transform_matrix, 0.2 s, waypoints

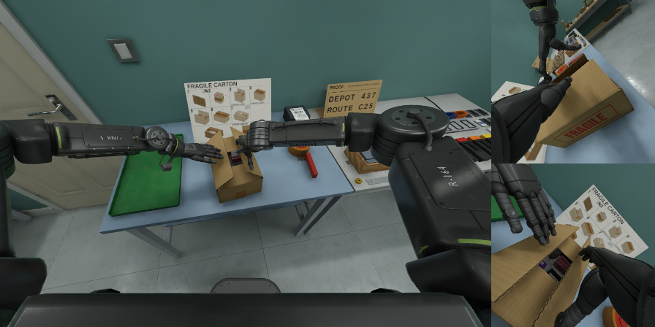R 552 3 1027, -4 -1 -100, 94 35 -4, 81, tips 13 -31 89, 20 108 91, 6 106 94, -11 111 87, -26 105 70. L 524 164 1007, 3 -6 -100, -41 91 -7, 20, tips 47 -87 63, 23 -119 83, 5 -119 95, -14 -121 83, -33 -103 72. Base. Head 0 52. Camera 131 2 1528, 61 0 -79, 0 -100 0
right matrix: -0.350 0.936 -0.038 0.552 0.937 0.350 -0.009 0.003 0.005 -0.039 -0.999 1.027; gripper: 0.081; thumb: 0.013 -0.031 0.089; index: 0.020 0.108 0.091; middle: 0.006 0.106 0.094; ring: -0.011 0.111 0.087; little: -0.026 0.105 0.070
left matrix: -0.914 -0.405 0.030 0.524 -0.406 0.912 -0.058 0.164 -0.004 -0.065 -0.998 1.007; gripper: 0.020; thumb: 0.047 -0.087 0.063; index: 0.023 -0.119 0.083; middle: 0.005 -0.119 0.095; ring: -0.014 -0.121 0.083; little: -0.033 -0.103 0.072
base: 0.000 0.000 0.000
head: -0.001 0.909

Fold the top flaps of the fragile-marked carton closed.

right matrix: -0.646 0.763 -0.028 0.545 0.763 0.646 0.001 -0.068 0.019 -0.021 -1.000 1.041; index: 0.018 0.109 0.090; middle: 0.004 0.110 0.091
left matrix: -0.932 -0.360 0.039 0.491 -0.362 0.922 -0.135 0.215 0.012 -0.140 -0.990 1.031; gripper: 0.024; index: 0.023 -0.121 0.081; middle: 0.004 -0.126 0.089; ring: -0.014 -0.122 0.082; little: -0.033 -0.103 0.071
head: 0.001 0.909
